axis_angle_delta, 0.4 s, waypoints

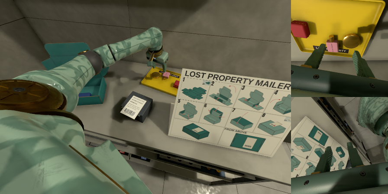R 477 -254 255, -4 37 -93, -99 -12 -1, 35. L 649 400 104, 33 1 -94, -14 99 -4, 64. Base. Head 45 50. Camera 187 55 513, 45 45 -77, 71 -71 0

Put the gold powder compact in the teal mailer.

right position: 0.0 0.0 0.0; rotation: 0.95 0.29 0.13 0.1
left position: 4.7 -1.6 -1.7; rotation: 0.17 0.00 0.99 15.4
head: -0.1 0.0
